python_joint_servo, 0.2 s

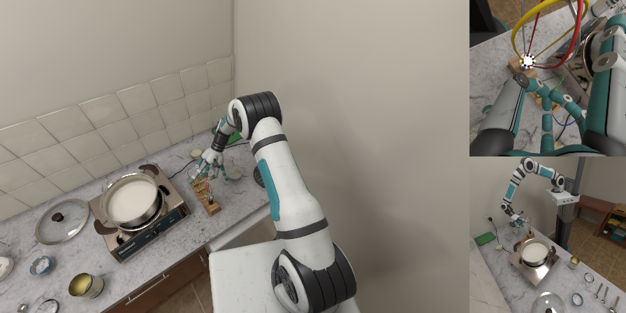R joints -9 60 83 36 66 -42, 553 214 182, -42 47 -78, 85 51 -15, 2, tips 0 -8 133, 110 -36 132, 6 7 134, -7 7 133, -108 -35 134. Torso joints 972. Base. Camera 18 175 1001, 61 -11 -79, -18 -98 0
arm.servo_j([-0.156, 1.039, 1.442, 0.620, 1.156, -0.730])
arm.gripper.move(0.002)
arm.move_thumb(0.000, -0.008, 0.133)
arm.move_index(0.110, -0.036, 0.132)
arm.move_middle(0.006, 0.007, 0.134)
arm.move_ring(-0.007, 0.007, 0.133)
arm.move_little(-0.108, -0.035, 0.134)
torso.move(0.972)
base.move(0.000, 0.000, 0.000)

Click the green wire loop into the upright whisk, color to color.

arm.servo_j([-0.130, 0.960, 1.470, 0.617, 1.191, -0.687])
arm.gripper.move(0.000)
arm.move_thumb(0.000, -0.007, 0.132)
arm.move_index(0.110, -0.035, 0.132)
arm.move_middle(0.004, 0.006, 0.132)
arm.move_ring(-0.004, 0.006, 0.132)
arm.move_little(-0.110, -0.036, 0.132)
